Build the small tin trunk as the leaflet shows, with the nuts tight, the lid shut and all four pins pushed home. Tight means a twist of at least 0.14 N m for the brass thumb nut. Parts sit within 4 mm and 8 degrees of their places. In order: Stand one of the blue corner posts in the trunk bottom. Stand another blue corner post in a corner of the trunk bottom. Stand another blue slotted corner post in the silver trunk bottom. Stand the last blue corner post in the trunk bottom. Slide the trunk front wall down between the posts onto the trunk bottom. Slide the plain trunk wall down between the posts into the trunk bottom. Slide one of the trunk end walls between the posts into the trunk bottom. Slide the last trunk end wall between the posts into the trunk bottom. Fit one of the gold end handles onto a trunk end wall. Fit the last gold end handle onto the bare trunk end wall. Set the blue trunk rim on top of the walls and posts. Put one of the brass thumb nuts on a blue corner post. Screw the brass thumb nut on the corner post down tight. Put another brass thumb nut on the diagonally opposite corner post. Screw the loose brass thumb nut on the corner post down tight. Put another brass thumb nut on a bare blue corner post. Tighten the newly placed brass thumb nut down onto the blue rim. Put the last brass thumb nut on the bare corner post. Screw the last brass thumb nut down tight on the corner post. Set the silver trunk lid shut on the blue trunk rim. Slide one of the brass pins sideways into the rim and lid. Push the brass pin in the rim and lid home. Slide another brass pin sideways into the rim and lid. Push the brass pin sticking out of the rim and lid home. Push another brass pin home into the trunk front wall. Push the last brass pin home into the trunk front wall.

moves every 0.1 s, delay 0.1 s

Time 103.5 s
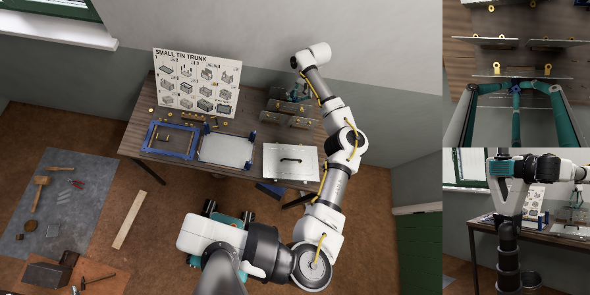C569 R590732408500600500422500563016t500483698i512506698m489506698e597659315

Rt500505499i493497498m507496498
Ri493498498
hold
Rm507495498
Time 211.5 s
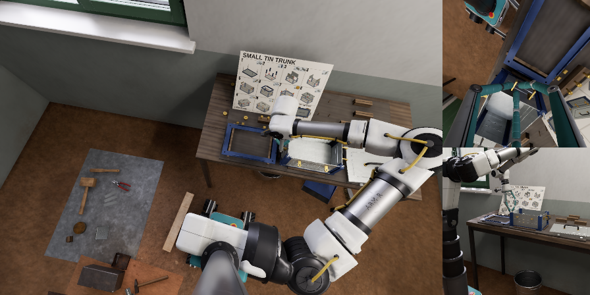C569 R567728344521598495522500598013t500486699i511506699m489507699e615617294

R473498509505522502500e486498513
R469505510506529503500e485501515
R468509511507533503500e485504516
R468510510507537504500e486506515
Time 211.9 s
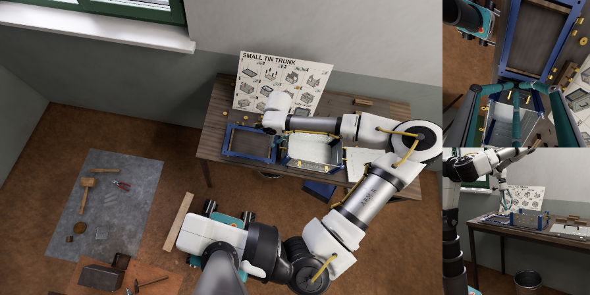C569 R558728347517598496547496588014t500486699i512507699m489507699e610616298

R469509510507538504500
R471509509507539504500
R471509509506539504500
R471509509506539504500
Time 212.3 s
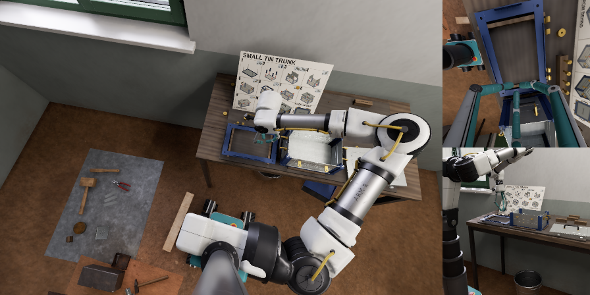C569 R548732351511599497582493557014t500486699i512507699m489507699e605617303

R470509510505539505500e488506511
R469510510504539505500e486506512
R468511510504538505500
R467514510503533504500
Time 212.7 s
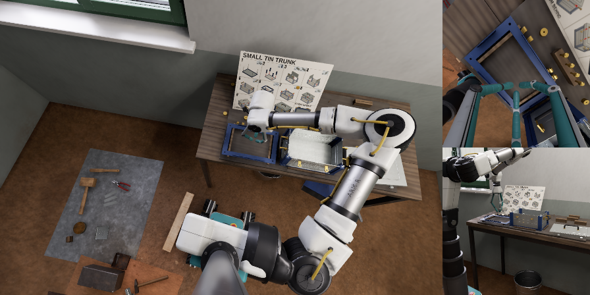C569 R537735355505600498599496514014t500486699i512507699m489507699e600619308

R467517509502527504500e461485516
R476519507501518503500e449468513
R486516505501510501500e448463509
R494510502501504500500e469480504
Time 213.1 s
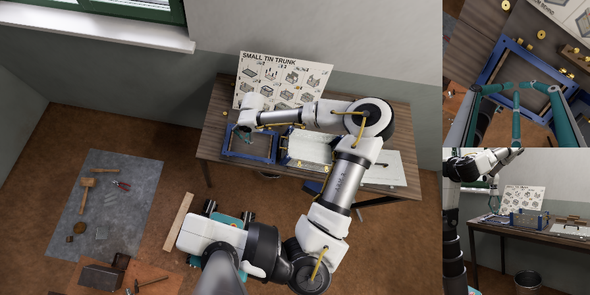C569 R527742358500600499599500483014t500486699i512507699m489507699e588616313

Re487492501
hold
hold
hold
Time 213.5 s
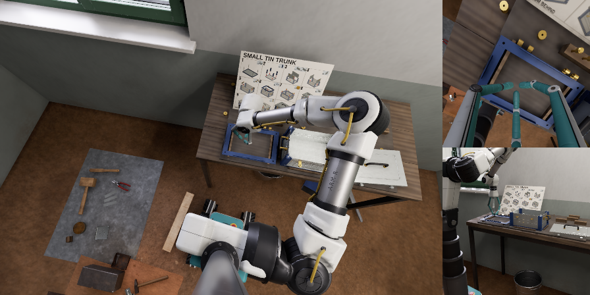C569 R527743358500600500598500481014t500486699i512507699m489507699e580610313

Rt500499500i501500500m499501500
Rt500483503i515508503m485509503
Rt500447504i546526503m453527503
Rt500420495i570541495m430540495
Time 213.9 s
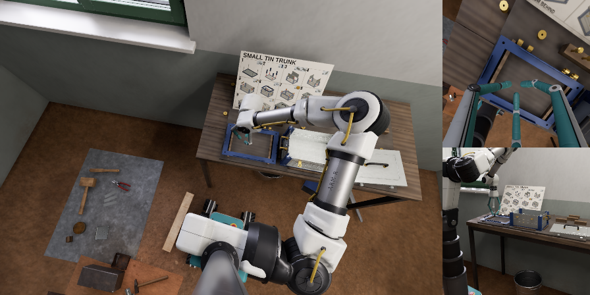C569 R527743358500600500598500481036t500474702i521512702m479512702e580610313

Rt500426487i571541484m429540484
Rt500444480i551530479m449529479
Ri526515485
hold
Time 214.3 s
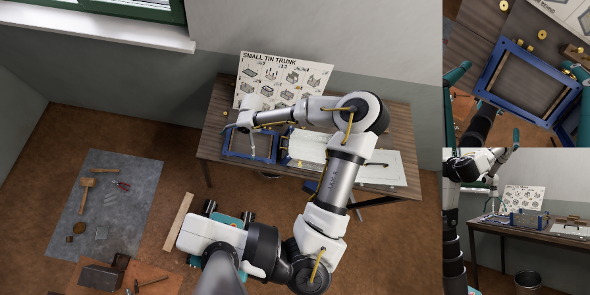C569 R527743358500600500598500481175t500381687i602559686m398559686e580610314

hold
R499508500t500503501i498498501m502499501e494501503
R499516499t500502501i497498502e484500506
R499525499t500506503i492495505m508496505e475499508
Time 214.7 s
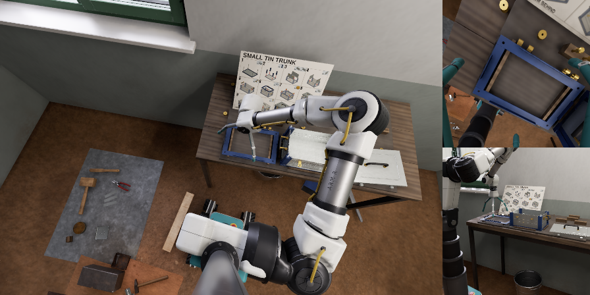C569 R527745358500600500598500481175t500377684i606561683m394561683e579610314

R498526499t500503501i497499501m503499501e473502509
R499523499501501500500t500503501i496498502m504498502e477504508
R499517500t500500499i502501498m498501498e484504506
R499509500e491502503
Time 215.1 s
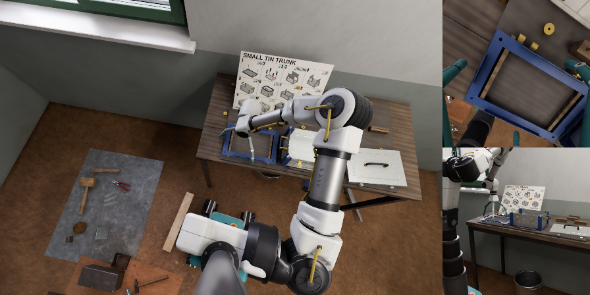C569 R527754358500600500598500481175t500381685i601559686m399559686e571611317

Re496502502
R499500499
hold
hold
hold
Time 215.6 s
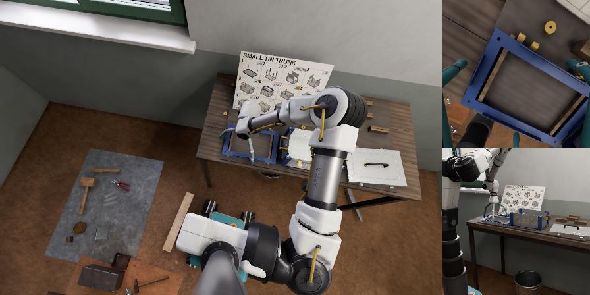C569 R527756358500600501598500480175t500381685i603559684m397560684e568611317

hold
Rt500505504i495497505m504497504
hold
Rt500504502m504498503
Rt500506504i494497505m506497505
Rt500507504i495497504m506497504
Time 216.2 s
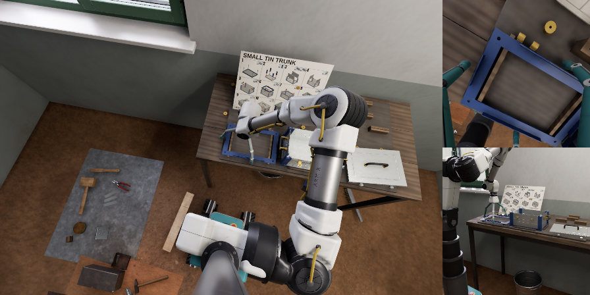C569 R527756358500600501598500480175t500387689i598557689m401557688e568611317

Ri495497504m505497504
Rt500505504i495497504m505497504
Ri499500500m501500500
Rt500504503
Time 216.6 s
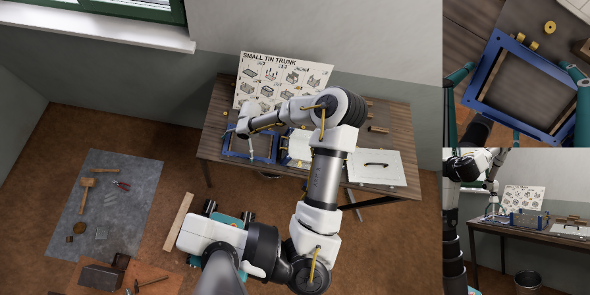C569 R527756358500600501598500480175t500394694i595554693m405554692e568611317

Rt500507503
Rt500507503
Rt500501500
Rt500510503i485491506m514492506
Rt500521505i470483510m529483510
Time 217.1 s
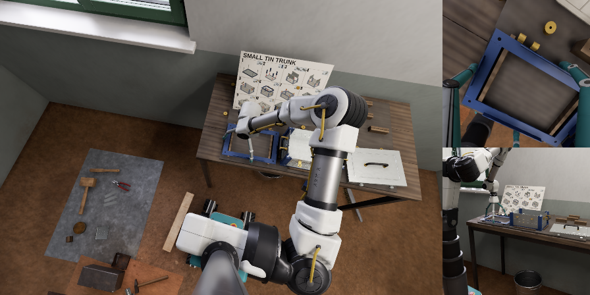C569 R527756358500600501598500480175t500400697i595555691m405555691e568611317

Rt500531507i460478511m539478511
Ri460482510m539482510
Rt500520505i458486510m541486510
R501502499499500499500t500515504i456488510m543488510
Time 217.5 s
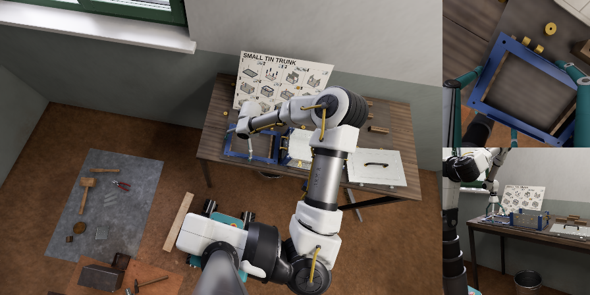C569 R527755359499600501598501481175t500413700i592546694m407547693e569611317

Ri455489510m544489510
Rt500514503i455489510m543490510
Ri457491510m541492510
hold
R497497499t500511503i456491510m543491510
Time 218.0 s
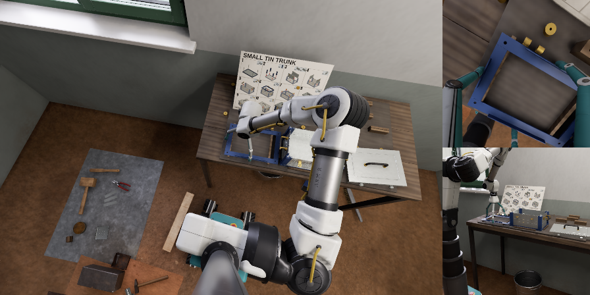C569 R527755359499600501598502481175t500415701i592548694m407549693e569611317

R492489500i454490510m545491510
R485478501t500509502i455491509m544492509
R479469503t500507501i455491509
R482463502t500506501i454491510
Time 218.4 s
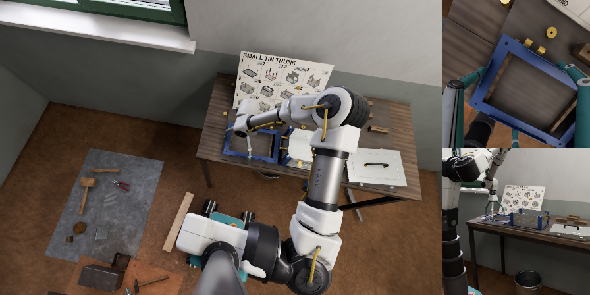C569 R524751359499600500598501481175t500417702i592550693m407551693e568610316

R488462501t500504501i454492510m545491510
R497458500i453492510m545492510e508479486
R503451498t500503501
R509445497t500502501m546493510
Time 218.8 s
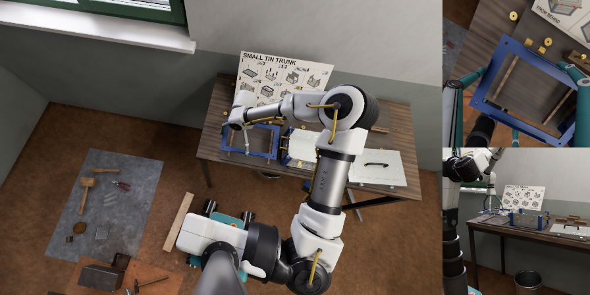C569 R521738359500600501598500480175t500417702i592551693m407551693e569603313

R516443495i452492509
R524449494t500501500m547493509
R532456492
R540466491e534485472
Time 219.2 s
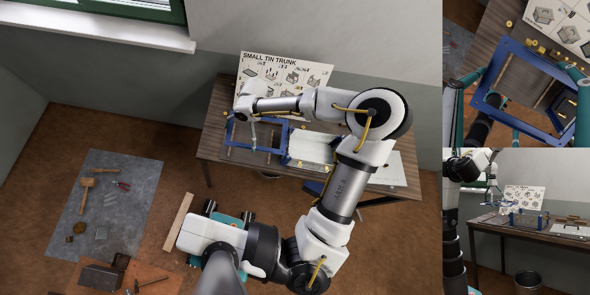C569 R527719358500600501598501481175t500416702i592551693m407552692e578594304

R547476489e536489472
R554487488e537495473
R559497487e540501473
R562505487e541505474
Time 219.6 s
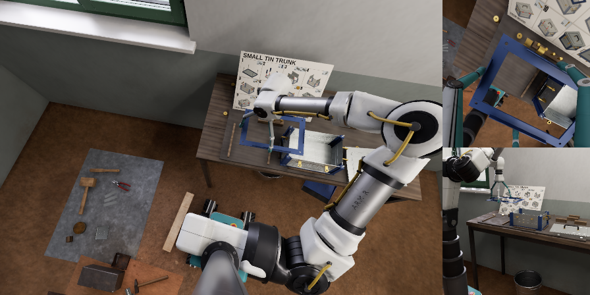C569 R544712355499600501598501481175t500416701i592551693m407552692e590589294

R563511486t500501500e542511475
R562514486i451492509e552523474
R562515486i451492510e561539471
R561516486m548492510e566551467
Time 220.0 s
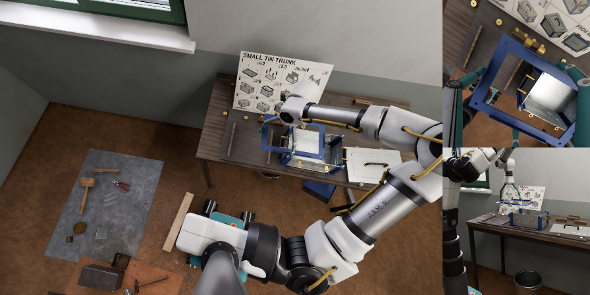C569 R566716351499600501598501481175t500416701i592551693m407552692e606593285

R560515487e562557465
R553513488e552555466
R545510490e541550469
R532510492e528540477
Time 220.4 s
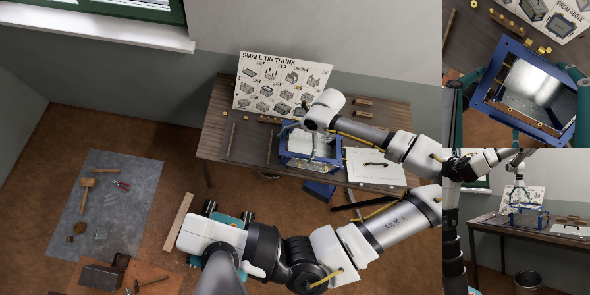C569 R586721347499600500598501481175t500416701i592551693m407552693e626611274

R519510495e517528486
R507508498t500501500e509518494
R501504499
Rt500500501
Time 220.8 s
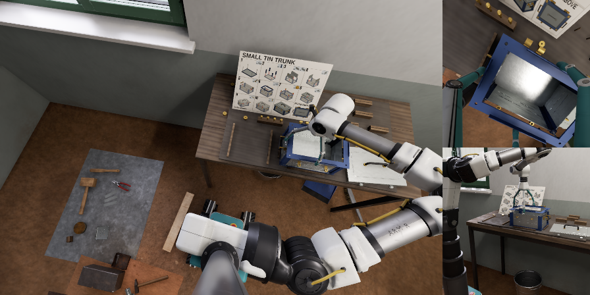C569 R593725345500600500598501481175t500415701i592551693m407552693e633622268

hold
R498498499501500499500
Rt500517503i462480510m537480510
hold
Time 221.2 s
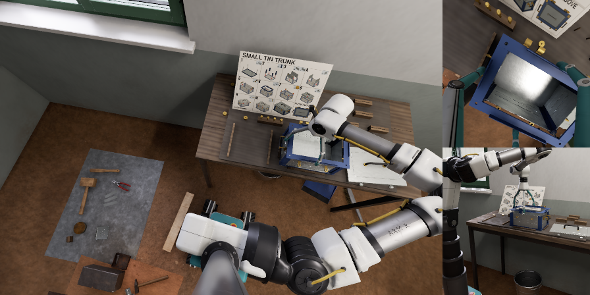C569 R593725345500600501598500481175t500415702i592551693m407552693e634623268

Ri461481510m538481510
Ri461487509m538487509
Ri460488509m538489509
Ri459488509m539490509
hold
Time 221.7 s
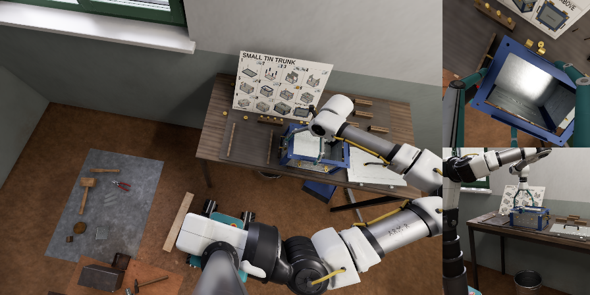C569 R593725345501600502598499481175t500421703i591546694m409546694e634623268

R497499500i459488509m539490509
R494499500500501500500i459489509m540491509e501505501
R493499500t500510502e501506502
R494499500500501500500t500509501i459490509m541490509e502506500
Rt500508501
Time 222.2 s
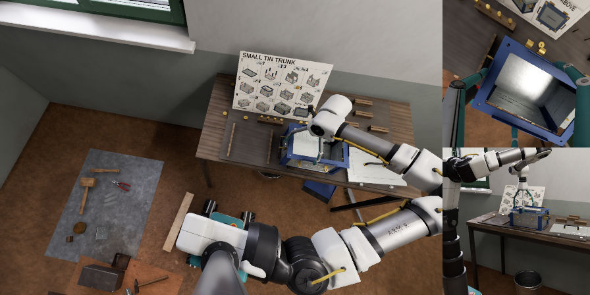C569 R592725345501600502598499480175t500422703i591547694m409548694e634624268

hold
Rt500507501m541490509
Ri458490509
Rt500506501m541491509
Ri458491509
hold
Rt500505501m541492508
hold
Ri457492509
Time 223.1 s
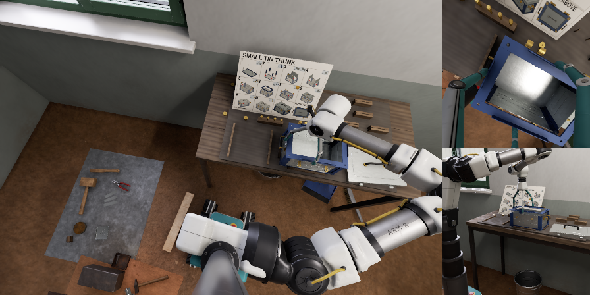C569 R592725346501600502598499479175t500422703i591547694m409548694e634624268

R498498499t500505501m541493509
R497497499502500499500t500504501
R497496499
Ri457492509
Rt500503501
Rm542494508
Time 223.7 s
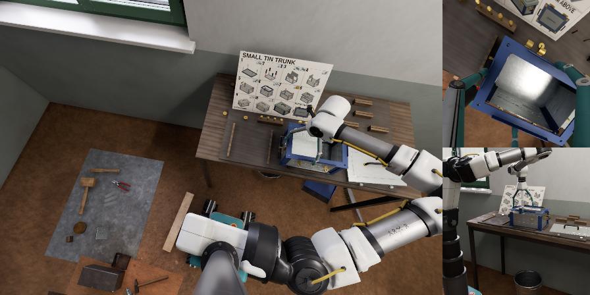C569 R591725346502600504598499479175t500422703i591548694m409549694e634624268

Ri457493508
Rt500502500
hold
Rm542494508
Rt500501500
Ri456494508
Rm542495508
Rt500501500
hold
R498499499500500499500
Rt500500501i456494508
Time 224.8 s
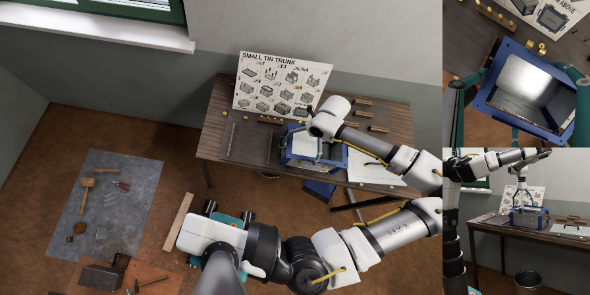C569 R591725346502600504598499479175t500421703i590548694m408550693e634624268

R498500499i456495508
hold
R498500499t500512501i463482509m536482509
R499501499
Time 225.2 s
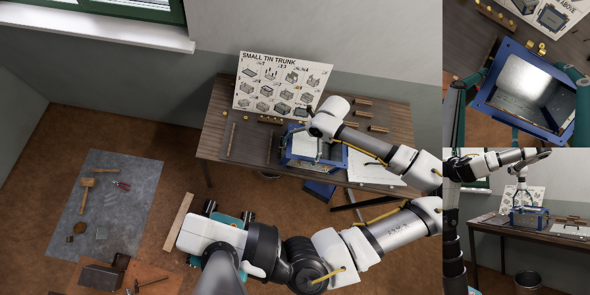C569 R591725346502600504598499479175t500421703i590549694m408550693e634624268

R498502499t500510501m537483509
R499503500i462486509m537488509
R499504500
R499505499500500499500i461488509m537490509
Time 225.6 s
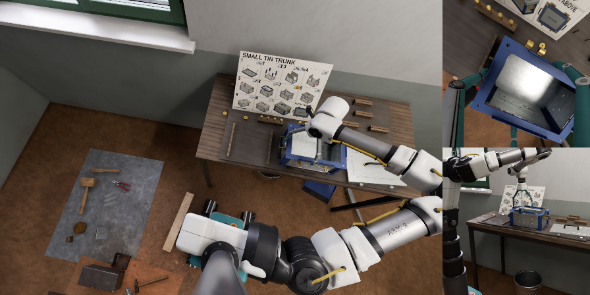C569 R591726346502600504598499479174t500423703i590545695m408545694e634625268

R498505499m538490509
R498505499e504510498
R498505499m538491509e505514498
R499504499i461489509e505514497
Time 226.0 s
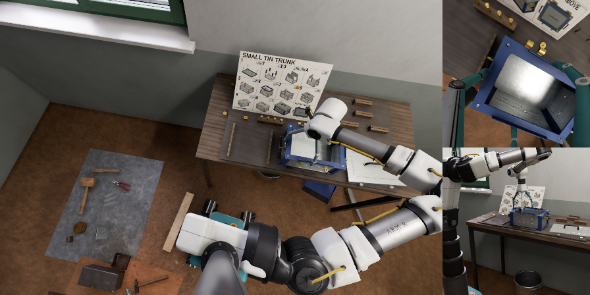C569 R591728346502600504598498479175t500423703i590546695m408546694e635626269

hold
hold
R499498499i460489509m539491509
hold
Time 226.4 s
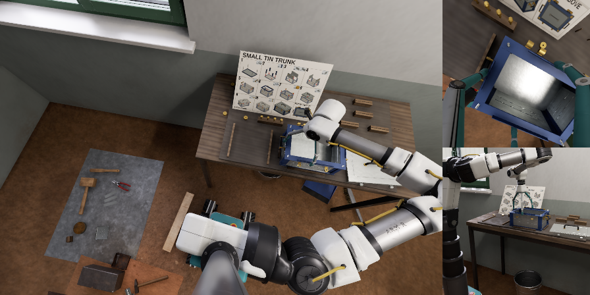C569 R591729346503600504598498479175t500423703i591546695m409547694e635629269

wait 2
Ri459489508
Rt500508501
Rt500504501i480494506m519495506
Rt500500501i501500500m501500500
Rt500499500i501501499m499501499
Rt500499500i501501499m499501499
Rt500498500i501501498m499501498
Rt500497500i501501498m498501498
Rt500483496i508508493m491509493
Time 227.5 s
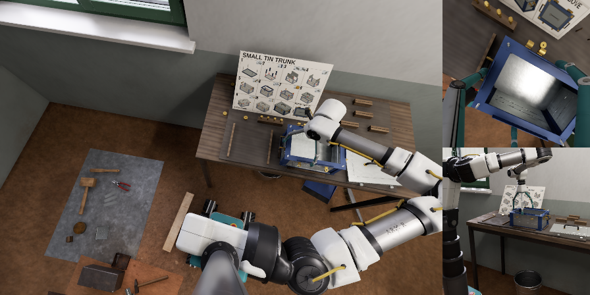C569 R591729346503600504598498479175t500420703i593547693m406548692e636629269

Rt500470487i513513491m487512492
Rt500468484i512512492m489511493
Rt500479487
hold
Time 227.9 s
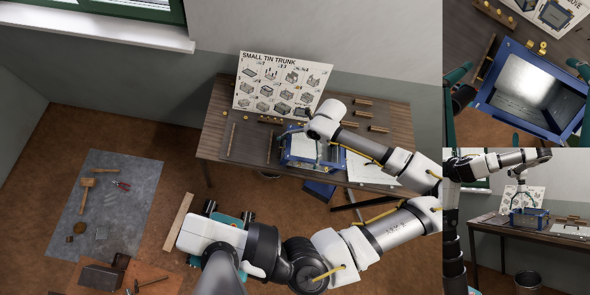C569 R591729346503600504598498479175t500387689i606560683m393560683e635629269

Rt500497498i501501499m499501499
Ri500500499
Ri498499501
Ri496499502m502500501
Ri497499501m504499501
Rm505498502
Ri499499500
R498494500
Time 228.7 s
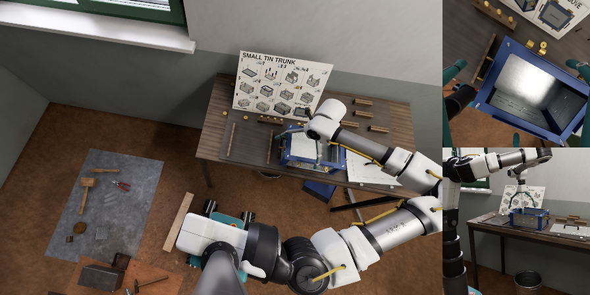C569 R591729346503600504598498479175t500381685i603560684m396560684e635629269

R498484500
R499475500
R499471499
R499476499
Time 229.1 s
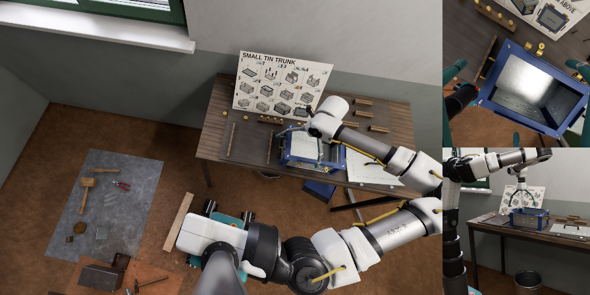C569 R591724346503600504598498479175t500381685i603559684m397560684e635627268

R499485499e501493494
hold
hold
R498499499500500500500
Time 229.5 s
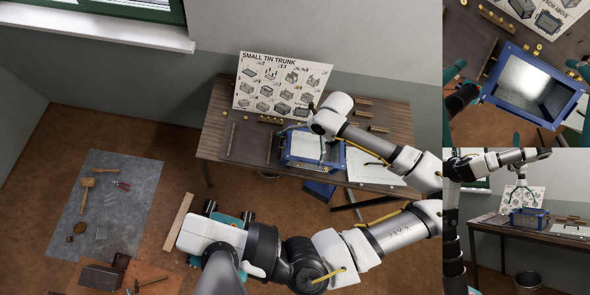C569 R591719346503600504598498479175t500381685i603559684m397560684e635625267

hold
Rt500501501i499500501m501499501
Rt500506505i495497505m505497505
Rt500514510i488493511m512493511
Rt500519512i484490513m517490513
Rt500516509i486492510m515491510
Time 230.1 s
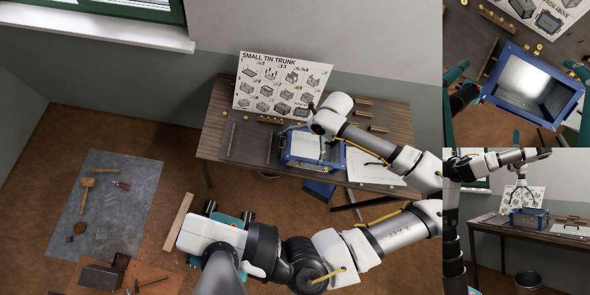C569 R591720346502600504598498479175t500388691i598557689m402557689e635625267

hold
hold
hold
hold
Rt500503499i496498500m504497500
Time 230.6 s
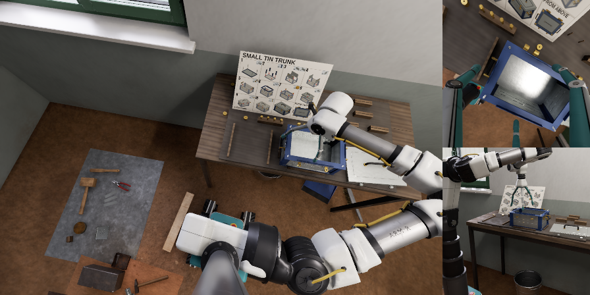C569 R591720346502600504598498479175t500404700i584548699m417548699e635625267

Rt500519505i484491505m516491505
Rt500519505i484491505m516491505
Rt500519504i484490504m517491504
Rt500519503i483490503m517490503
Rt500519502i483490502m517490502
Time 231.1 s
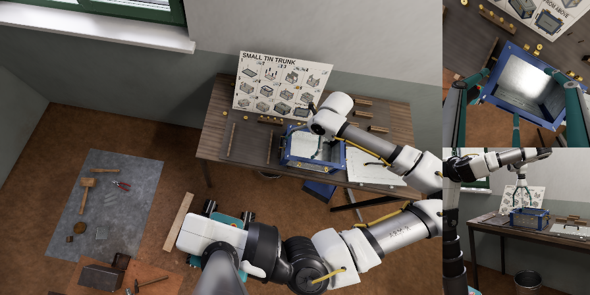C569 R591720346502600504598498479139t500425704i567539704m434538704e635625267

Rt500519501i483491501m517490501
Rt500519501i483491501m517490501
Rt500519500i483491500m517490500
Rt500517499i484490499m516491499
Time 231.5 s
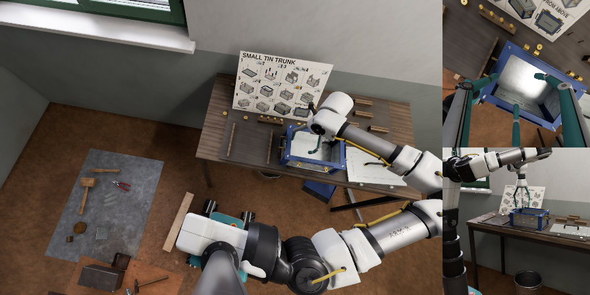C569 R591720346502600504598498479088t500450706i545526706m456525706e635625267

Rt500511498i487492498m512493498
Rt500508498i490494498m508495498
Rt500507497i493496497m506496497
R499498501500499500500t500506497i494497497m505497497
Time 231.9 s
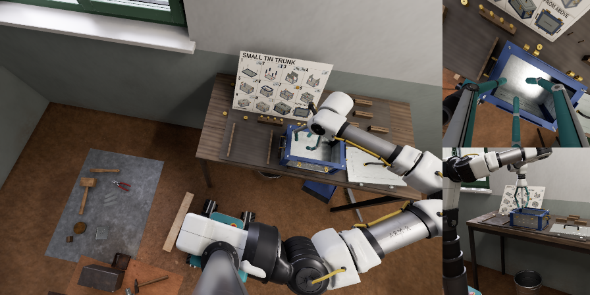C569 R591720346502600504598498479049t500469705i527515704m474515705e635625267

R502495506500494500500t500506497i495497497m505497497
R504492513500487500500t500506497i495497497m505497497
R506490518499478499500t500505498m504498498
R507489521499471499500
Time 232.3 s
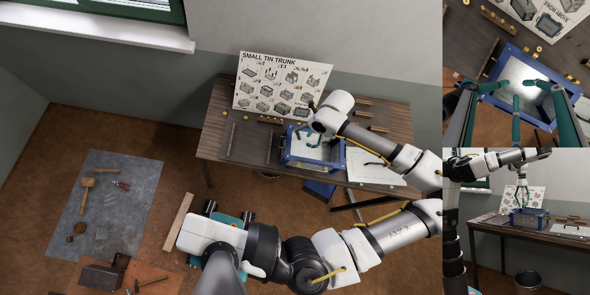C569 R592719348502600504599498485032t500477701i519511700m480511701e635625267

R508488521499465499500e494498512
R508488521499462499500
R508488520499460499500
R507489519499459499500
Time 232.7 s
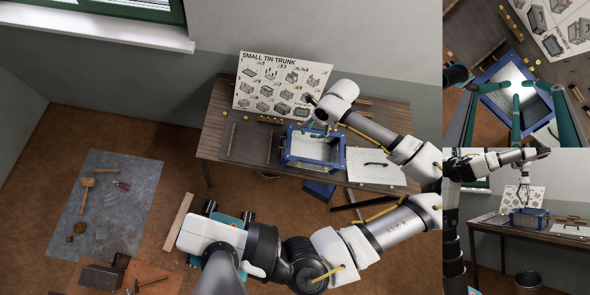C569 R595715355502600503597498524027t500480700i517510699m482510700e633624272

R507490518499459499500
R506490518499459499500e495501510
R506492517499459499500e494501512
R506493517499458499500e494502512
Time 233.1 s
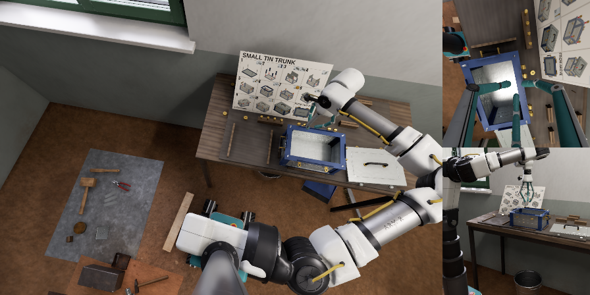C569 R598712362501600502574498567027t500480700i517510699m482510700e631625276

R506495517499458500500e495506512
R506497517499459500500e495507512
R506502517499459500500e494507513
R506506517500459499500
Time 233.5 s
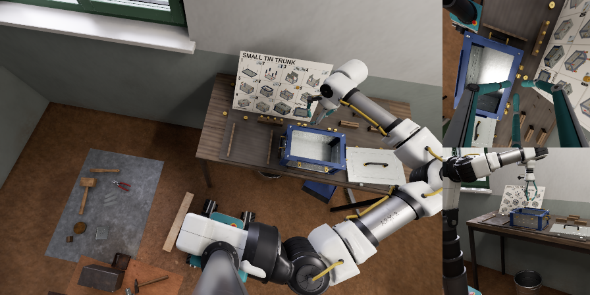C569 R601710368500600501533499594027t500480700i517510699m482510700e629626280

R506512517500460499500
R506518516500463500500
R505526515500465500500
R504534513500468500500
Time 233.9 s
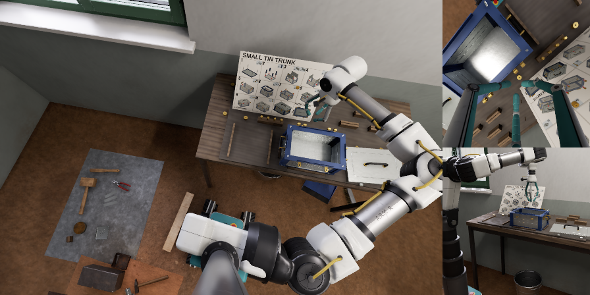C569 R603714374500600501486499599027t500480700i517510699m482510700e626629285

R503545511500470500500e495523513
R502552509500473500500
R501553506500478500500
R500548503500483500500
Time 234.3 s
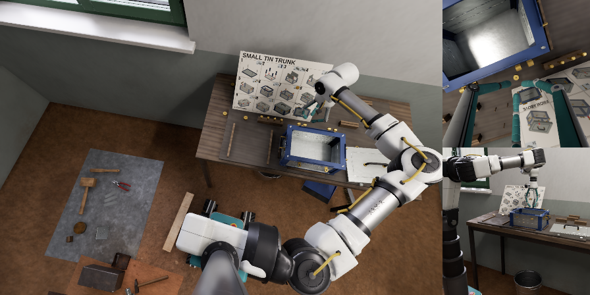C569 R605729378499600500451500587027t500480700i517510699m483510700e624637290

R500537501501489500500
R499527499501493499500
R499514499
hold
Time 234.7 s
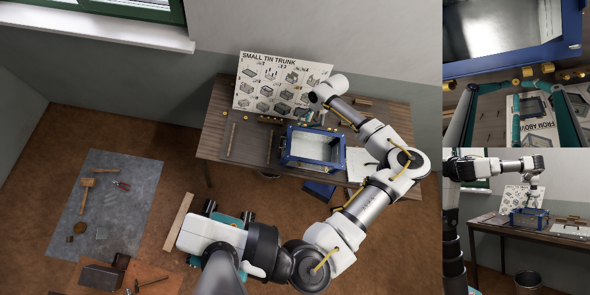C569 R605744379499600500437500578027t500480700i517510699m483510700e624645292

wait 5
R499498499
hold
hold
R499509499t500499500i501500500m499500500
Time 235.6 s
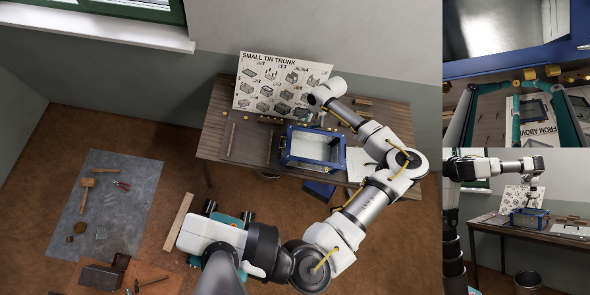C569 R605745379500600500436500577027t500480700i517510699m483510700e624646292

R499519499e496508506
R499525499
R499521499
R498513499500500500500
